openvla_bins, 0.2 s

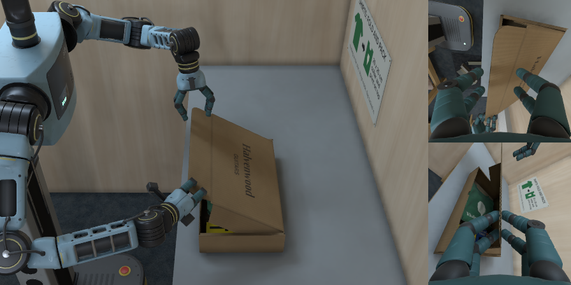R -46 128 1378, 46 -32 83, 51 -67 -55, 0, tips 19 -5 130, 19 9 130, -19 9 129, -19 -5 130. L -54 -92 1550, 13 87 48, 98 -17 5, 52, tips 18 34 131, 19 -34 131, -19 -34 131, -19 34 131. Base. Camera 1222, -1 -75 -66

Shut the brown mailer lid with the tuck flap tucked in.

128 128 128 128 128 128 0 128 128 128 128 128 128 128 128 128 128 128 128 140 135 122 147 137 133 127 128 128 128 128 127 128 128 128 128 128 129 128 128 128 128
